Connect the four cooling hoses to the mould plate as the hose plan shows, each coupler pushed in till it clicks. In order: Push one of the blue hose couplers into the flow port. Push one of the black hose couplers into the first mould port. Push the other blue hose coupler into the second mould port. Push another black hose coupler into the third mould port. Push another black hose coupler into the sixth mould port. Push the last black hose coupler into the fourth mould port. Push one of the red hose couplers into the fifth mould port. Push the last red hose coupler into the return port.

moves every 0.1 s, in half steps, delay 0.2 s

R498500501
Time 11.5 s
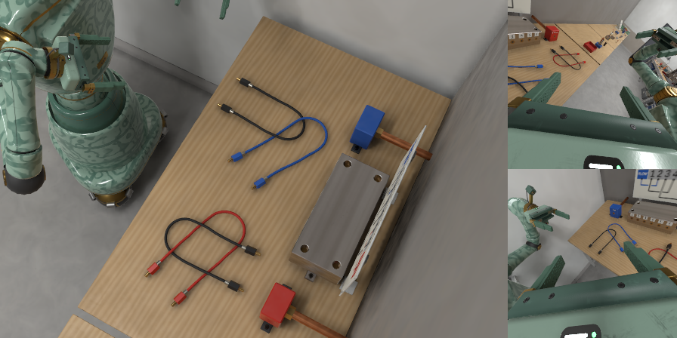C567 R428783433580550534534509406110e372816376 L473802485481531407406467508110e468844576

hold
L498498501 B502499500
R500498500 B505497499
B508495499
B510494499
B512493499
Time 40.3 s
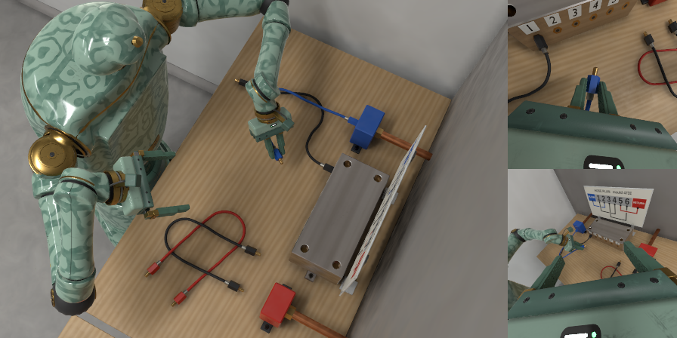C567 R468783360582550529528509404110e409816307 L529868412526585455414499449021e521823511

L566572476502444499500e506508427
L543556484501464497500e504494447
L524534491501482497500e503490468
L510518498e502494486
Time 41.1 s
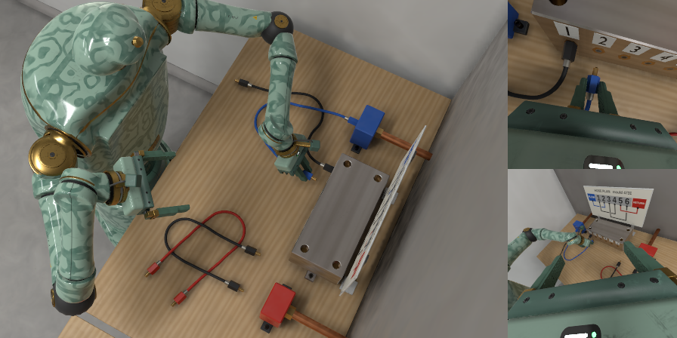C567 R468783360582550529528509404110e409816307 L549885405547585475453500412021e524826490

L522502490e504484485
L526502486e502488481
L528502485
L525498486
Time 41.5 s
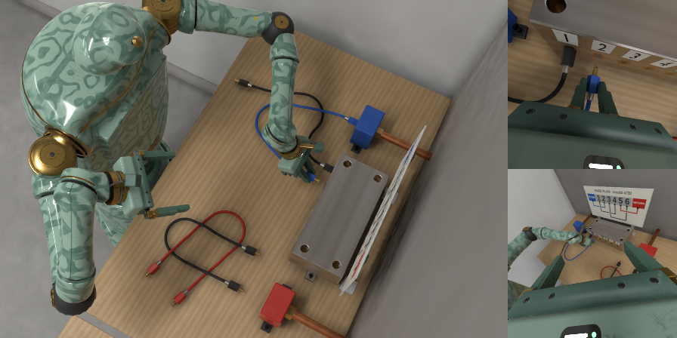C567 R468783361582550529528509404110e409816307 L551885404547585475453500412021e524824488

L519498489500500500500
L518500492
L521502488
L523502487
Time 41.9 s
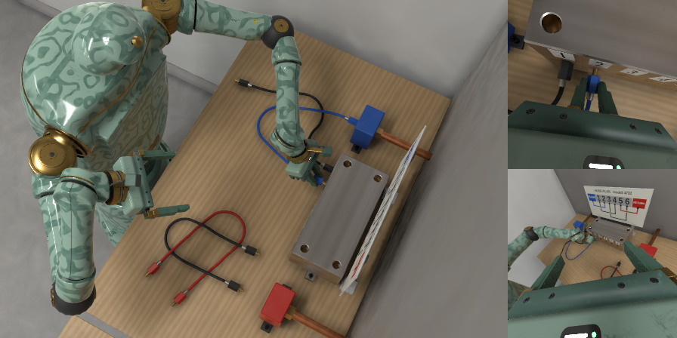C567 R468783361582550529528509405110e409816307 L557885401547585476453500411021e524824485

L525502486
L528502485
L530502484
hold
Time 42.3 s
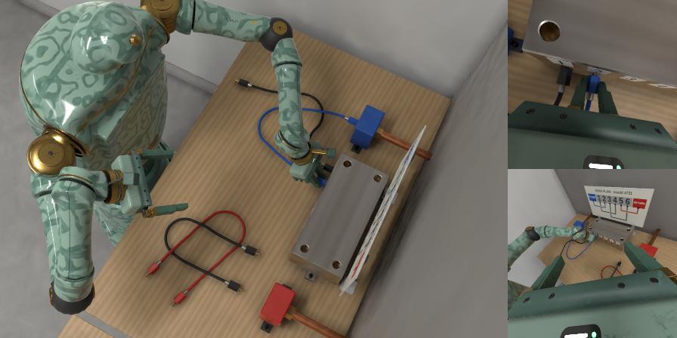C567 R467782361582549529528508405110e409816307 L559885400546586477454500411021e524824483

hold
L516502492
L507502497
L498500501
L491500504
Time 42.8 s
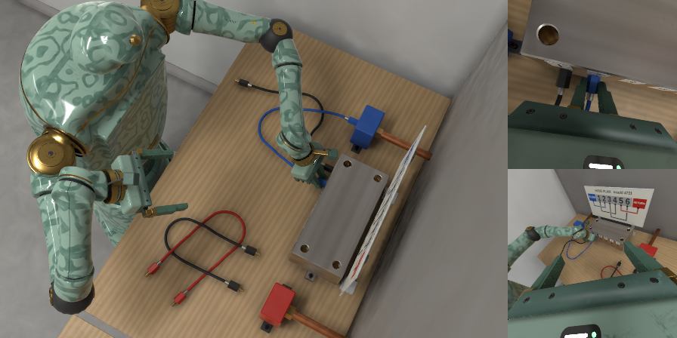C567 R467782361582549529528508404110e409816307 L560885399545586477454500411021e524824482

L488500503
hold
hold
R503516501499504503460 L497500499
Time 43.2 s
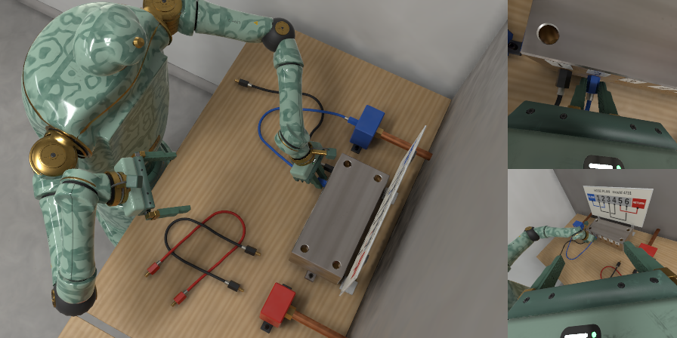C567 R468783360582550529528509404110e409816307 L560885399547585475453500412021e524824484

R511540499498508505460 L503500496501500502523
R522572496495512509460 L505500496
R534600493493516514467 L504498498
R540614492494520516500e489544505 L495486504
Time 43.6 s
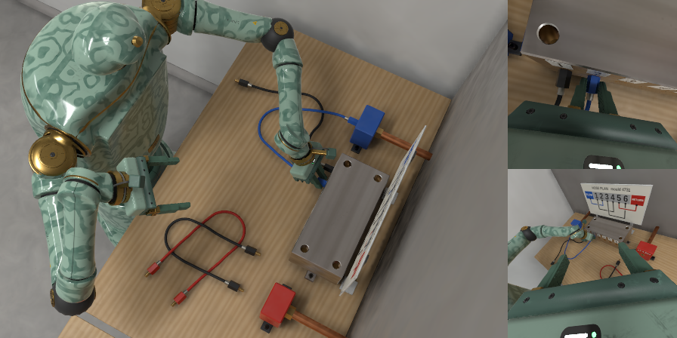C567 R469787360582551526525509404077e408817307 L560885399547585475453500412030e524825483

R540620492495522518500e498544510 L483470510
R539624493496524520500 L469450519500504500500
R540624492496524520500 L462432527500512500500
R541622494495522518500e506524508 L457432540500530500500
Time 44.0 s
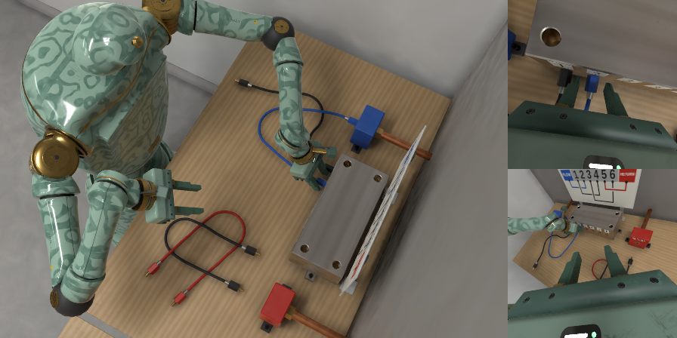C567 R478811359578562513511507401044e406827308 L559882400547585476453500412044e524823484

R541622494497522517500e506506504 L454442552500550500500
R541622494497522517500e512502503 L453458566499570503500
R540622492499520516500e522496505 L452472573499584503500
R541622494499522518500e538476502 L450486576498590501500
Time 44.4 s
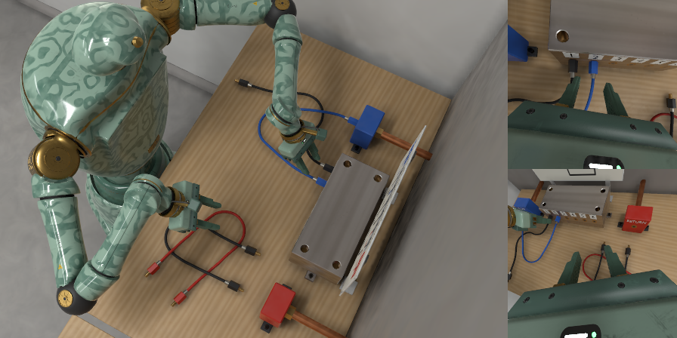C567 R487838357569572499493505400044e407832310 L550869408541585466435500424044e525815499

R540622492500526520500e555464505 L448494577498592501500
R538616491503526521500e560476514 L449496579499592503500
R535606490502524519500e557500524 L449498581499590503500
R525580493502518514500e544514524 L448500584499590503500
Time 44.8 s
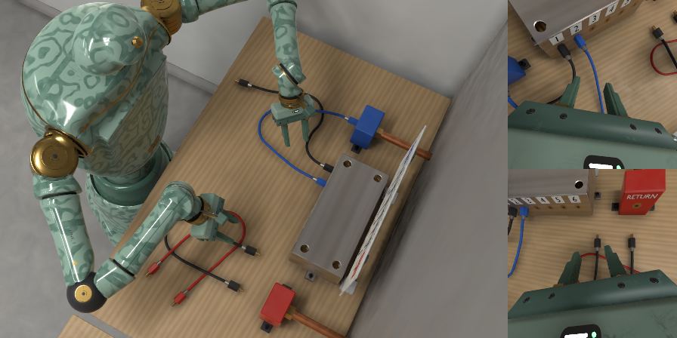C567 R497865356557581487476502403044e415828311 L539865424512585449403500478044e518813523

R516552497502512510500e528514518 L447502586499590503500
R508524498 L447502591499590503500
L447504595499592503500
L448506597499592503500
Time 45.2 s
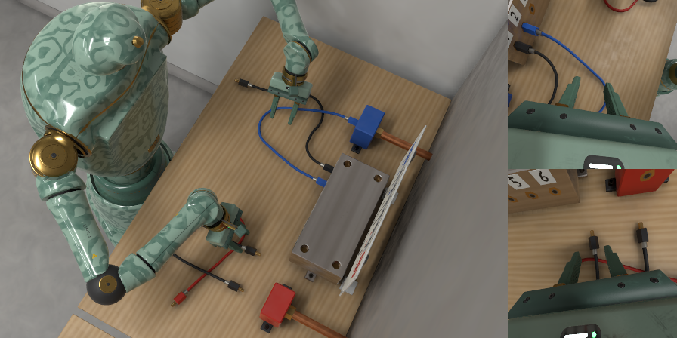C567 R502883354546587482463500407044e424830315 L528866442478585453409500542044e512811534

L453508597499590503500
L457506597499590503500
L458504595501590502500
L463500586501586502500
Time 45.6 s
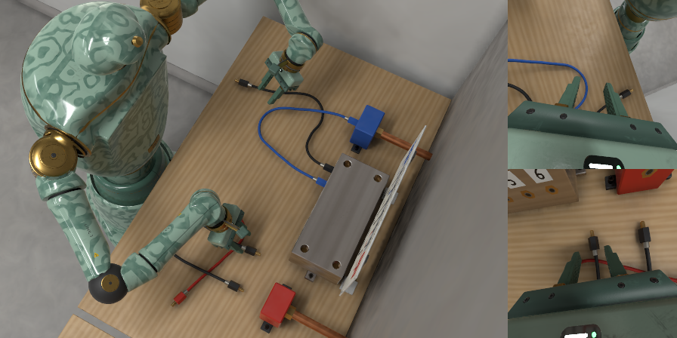C567 R503884354545587482462500407044e425830315 L518867463453585476455500589044e508810538

L469498576501580502500
L478498557501562502500
L486498537501540502500
L495498518501520502500
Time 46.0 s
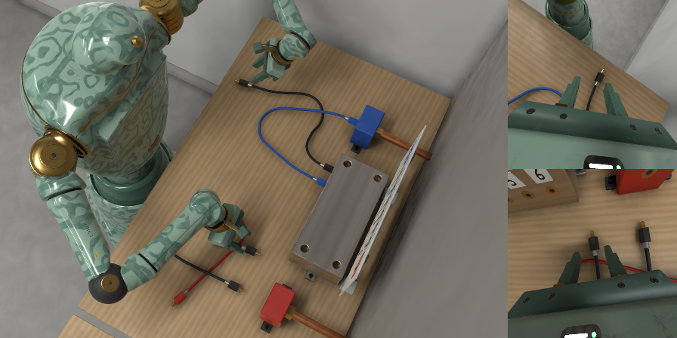C567 R503884354545587482462500407044e425830315 L510868481448585509517500599044e507808540

L498500505
hold
hold
R506516495498502501500
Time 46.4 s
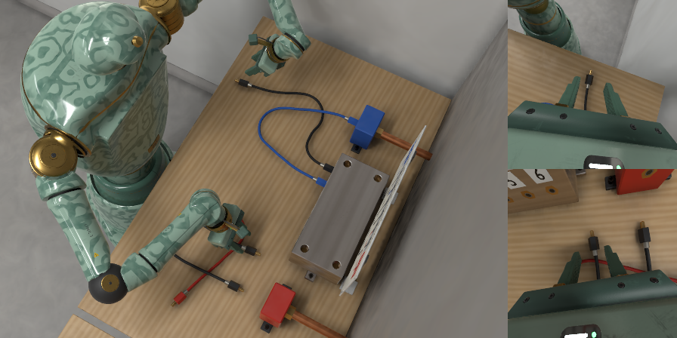C567 R503884354545587482462500407044e425830315 L508868486450584518535500594044e507808541

R514534491498504501500e512508508
R517548490500506500500e515508508
R517550490e514510511 Le500492500
R513538494e509510509
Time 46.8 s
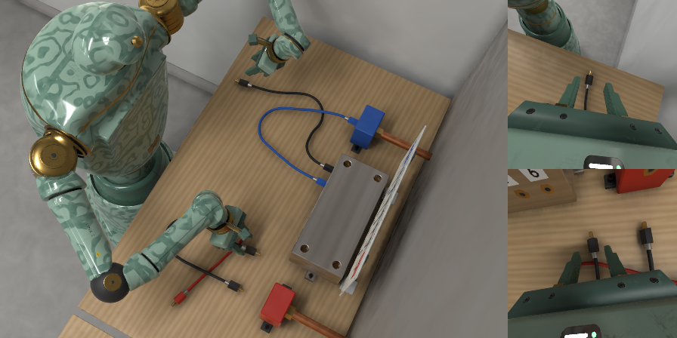C567 R504888353544588481461500408044e426831316 L508868486450584519535500594044e507808541

R505522497500500500460e504506505
R500510500500500500460
R496504497498502501468
hold
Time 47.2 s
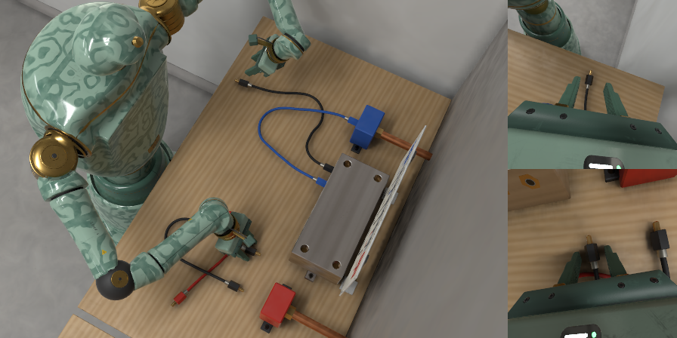C567 R508896352544587480459500409032e428833318 L508868486449584519535500594044e507807541

R498502496
R500490500e505484497
R504470503e514466496
R513438514e522454499
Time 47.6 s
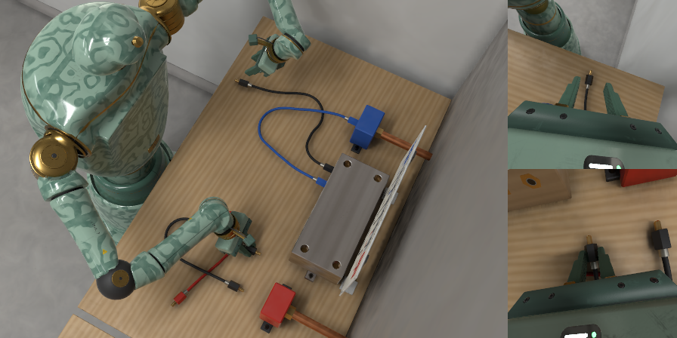C567 R508896352544587480459500409021e428833318 L508868486450584519535500594044e507807541

R522414527500502500500e531444505
R532400540e549426519
R542402553500504500500e559428532
R551418567e569448549
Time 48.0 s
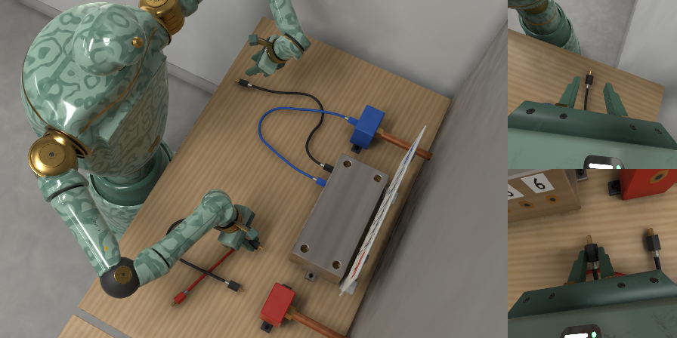C567 R510884355544587479458499409021e433824318 L508868486450584519535500594044e507807540

R558442581500504500500e574456565
R564474589e578468583
R567502597500502500500e572488594
R565536589502504499500e563508598
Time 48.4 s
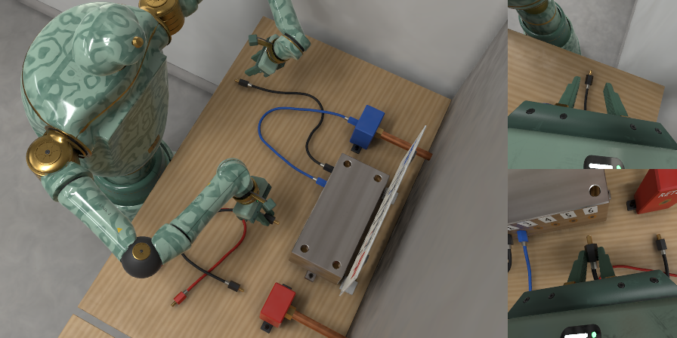C567 R521867369543588478456499410021e448811329 L508868486450584519535500594044e507807541

R562558577501504497500e551528595
R556570558e537546584
R547570540e527540573 L500498500
R532554521e514528549
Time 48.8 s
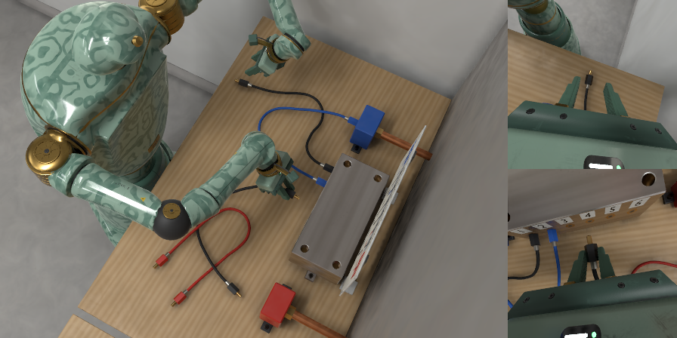C567 R534871386542588477453499412021e462811350 L508868486450584519535500594044e507807540

R517534508
R507516501
hold
hold
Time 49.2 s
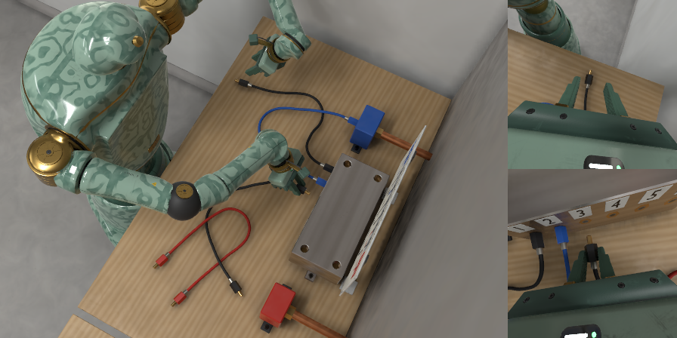C567 R543885394543587477453500412021e466818362 L508868486450584519535500594044e507807540

R497500499500502500500
hold
hold
R513500494
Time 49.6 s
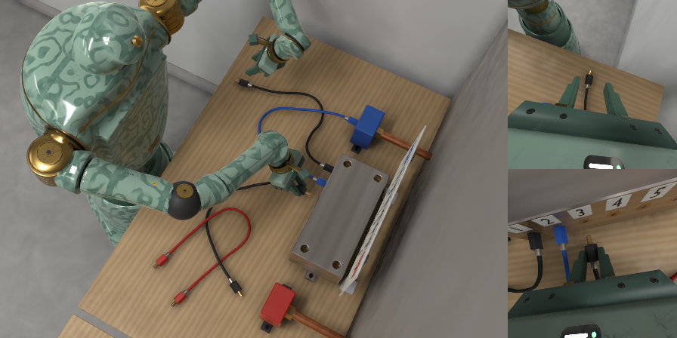C567 R543886394543587477452500412021e466819362 L508868486450584519535500594044e507807540

R525502488
R529502487
R525500486
R519496489
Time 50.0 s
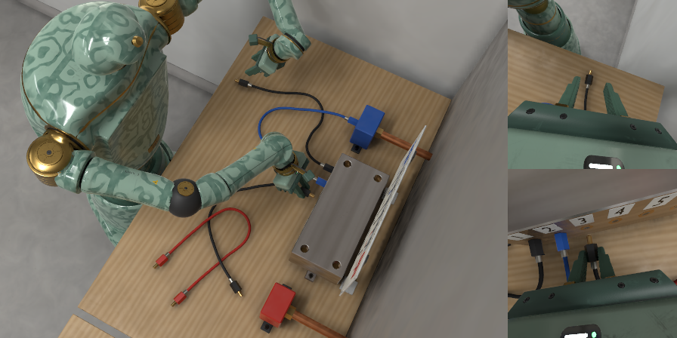C567 R546886393542588477452500412021e466820364 L508868486450584519535500594044e507807540

R512498492
R506498495
hold
hold
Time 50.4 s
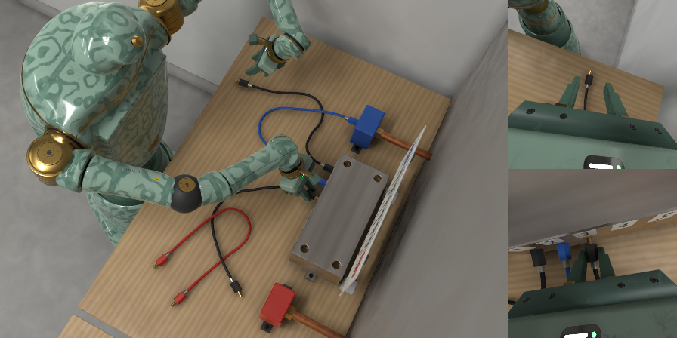C567 R550886390542588477452500412021e466821367 L508868486450584519535500594044e507807540

R508500494
R515500491
R523500487
R526500484
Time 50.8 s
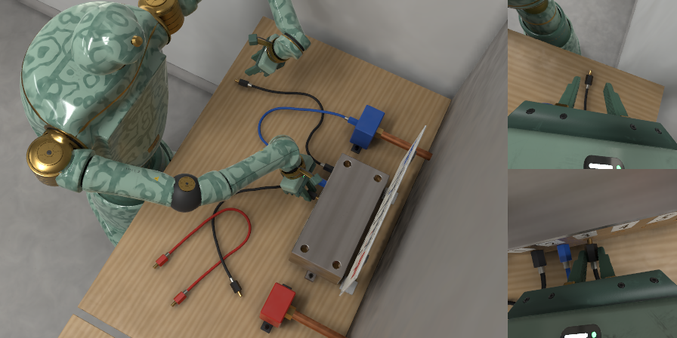C567 R551886390542588477452500412021e467821367 L508868486450584519535500594044e507807540

R529500482
R533500480
L506502499500500500500
hold
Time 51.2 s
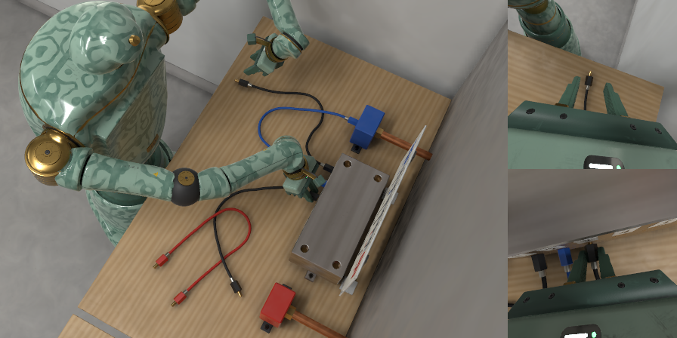C567 R552886389540589477452500412021e467822371 L507867486450585519535500594044e507807540

R516498488
R508498494
R500498500
R493498503
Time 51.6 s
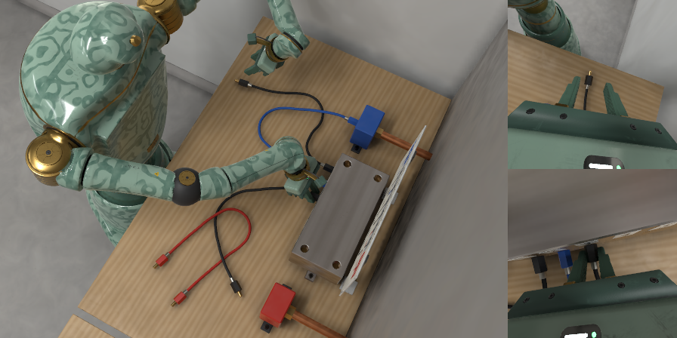C567 R553886389541589477452500412021e467822371 L508868486450585518535500594044e507807541

R491498504
hold
hold
R500498500
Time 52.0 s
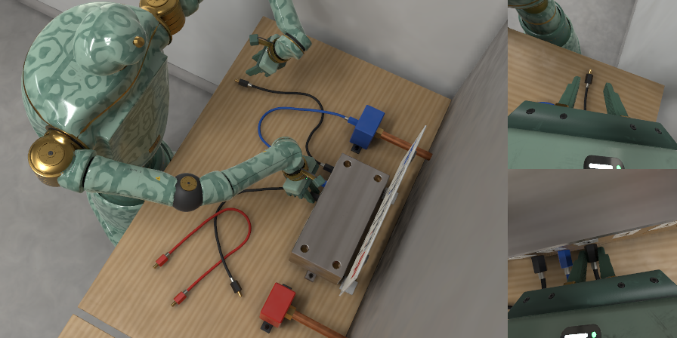C567 R553886389543587477452500412021e467821368 L509868486450584519535500594044e507807541

R505498497501500502523
R506498495
hold
R500500500
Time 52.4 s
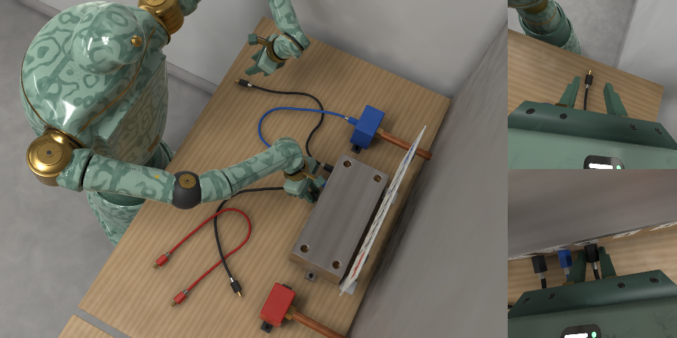C567 R553886389542588477453500412039e467822369 L508868486450585518535500594044e507807541

R496496502
R491484504
R484470508
R469450510500502500500
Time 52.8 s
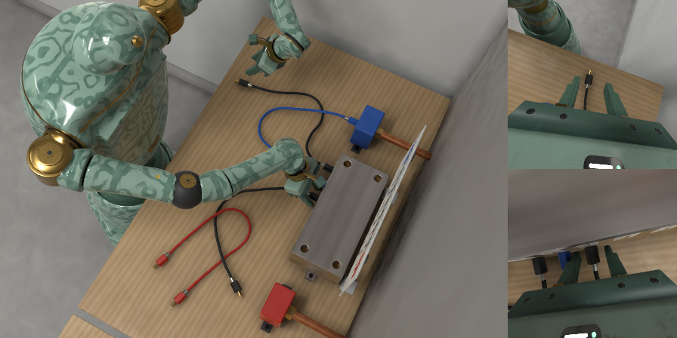C567 R553885389542588477452500412044e467821370 L508868486450584519535500594044e507807541

R454432506500504500500
R441430481500512500500
R431440451500520500500
R424458423500526500500
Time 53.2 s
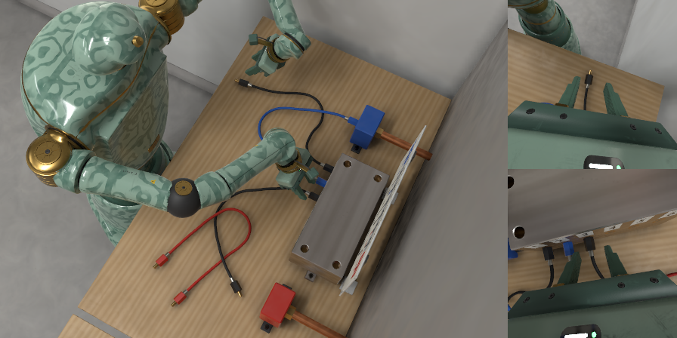C567 R546874390542587476451500413044e466813362 L508868486450584518535500594044e507807541

R416476405501530502500
R414490396501534502500
R413496393499536503500
R411500394499534503500
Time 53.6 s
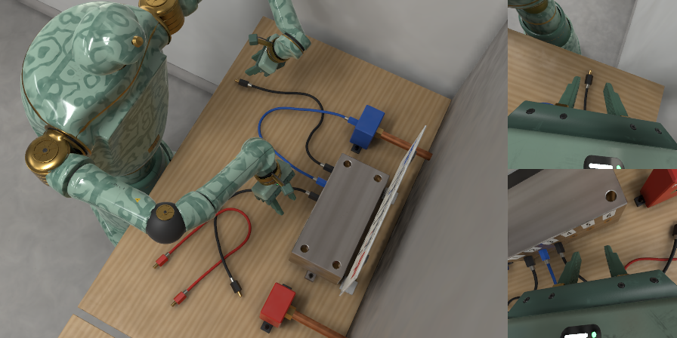C567 R529866373537587468435501424044e459804344 L508868486450584518535500594044e507807541

R412502395499532503500
R416516400501532502500
R422536408501530502500
R433560423498526501500
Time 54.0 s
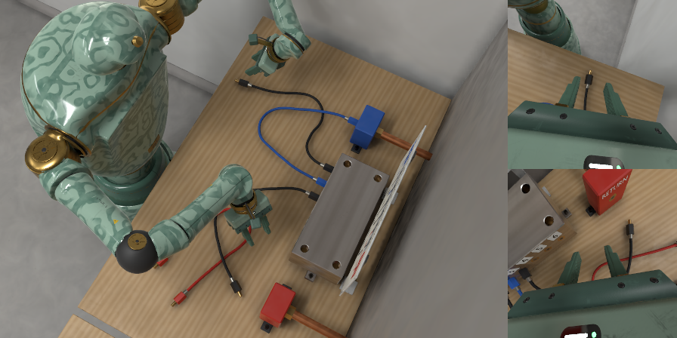C567 R510866350528587460418500443044e445800327 L508868486450584518535500594044e507807541

R444574436498524501500
R460562457498518501500
R477542473500510500500
R488520488500504500500
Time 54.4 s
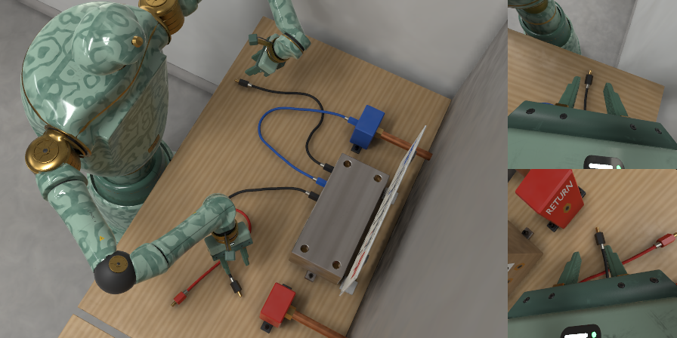C567 R497880334520587456409500459044e433807317 L508868486450584518535500594044e507807541

hold
hold
R500498500
hold
hold
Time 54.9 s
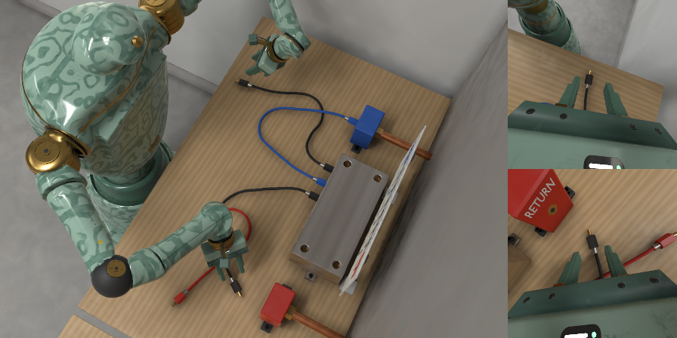C567 R495884332519587455408500462044e431810315 L508868486450585519535500594044e507807541

R504518489500498500500
R509536481500496500500
R509552476500496500500
R509554476500494500500
R506542484
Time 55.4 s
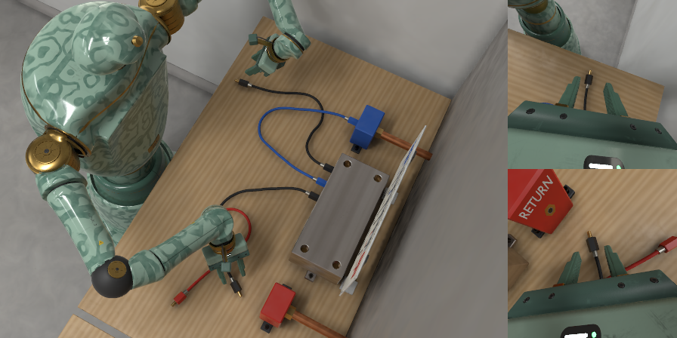C567 R496888330519587455408500461044e431812315 L508868486450585519535500594044e507807541

R504524494500498500460
R500510500500500500460
R500508500500500500460
R495508498500500500490
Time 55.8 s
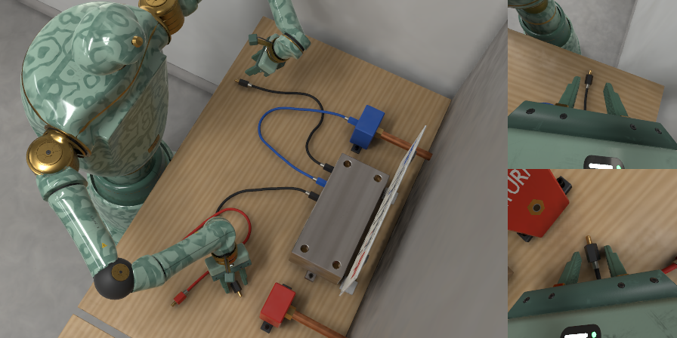C567 R498896326520587456409500458042e431818316 L508868486450585518535500594044e507807541

R495504498501500502490
R497492499501498502490
R503472505501494502500
R512436516500488500500
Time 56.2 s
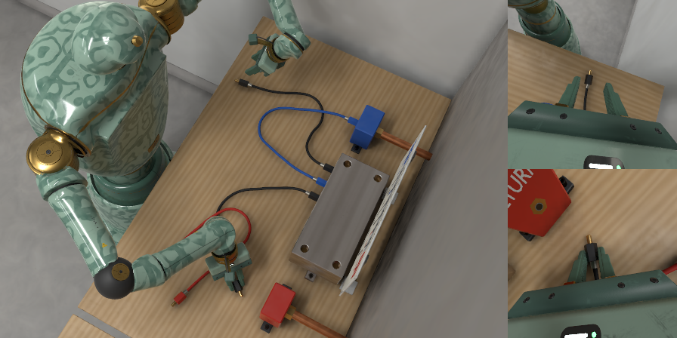C567 R498896327521587456409500458021e431818316 L508868486450585518535500594044e507807541

R522410527500480500500
R533400542500472500500
R541404556500466500500e522440514
R547426573500462500500
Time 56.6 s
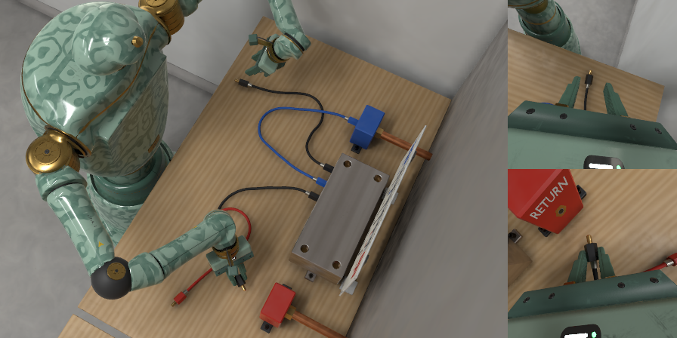C567 R500887329524587458413500452021e430811315 L508868486450584519535500594044e507807541

R553458586500460500500
R556504591500462500500
R558544586502464499500
R553566566502468499500
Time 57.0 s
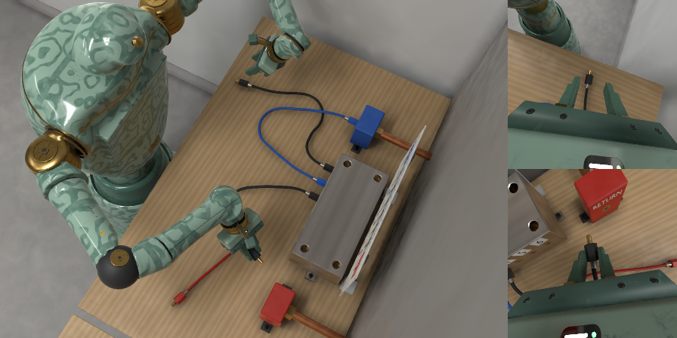C567 R511869345535587466431499428021e437802320 L508868486450585519535500594044e507807541

R545570545502474499500
R532554525501484497500
R518534509499492498500
R505516502
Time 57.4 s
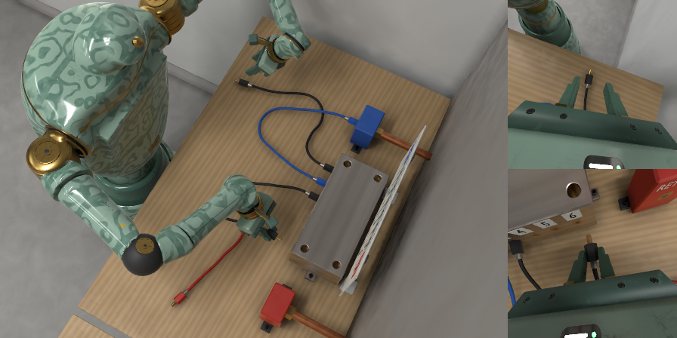C567 R522881360541588476450500413021e447811328 L508868486450585519535500594044e507807541

R500506500
hold
hold
R509500496502500499500
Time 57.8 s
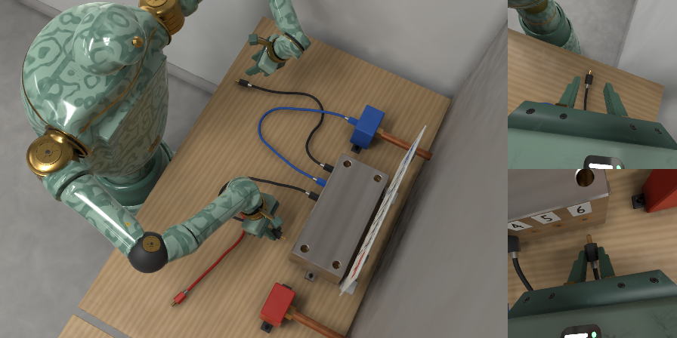C567 R525885361543587477453500412021e448814330 L508868486450585519535500594044e507807541

R522502490
R527504487
R526502486
R523500487
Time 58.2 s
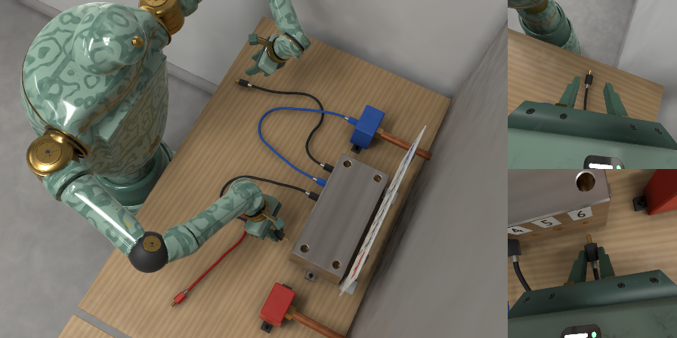C567 R527886360543588478453500412021e449815330 L508868486450585519535500594044e507807541

R519498489
R519498489
R523502487
R524502485
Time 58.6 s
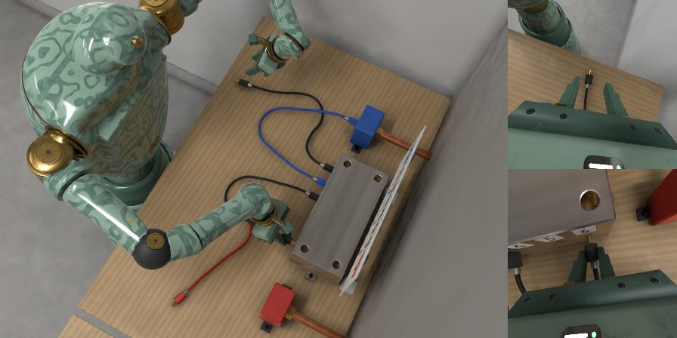C567 R532886358543588478453501412021e450816332 L508868486450585519535500594044e507807541

R526502484
R529502482
R533502480
R531502481497500495500
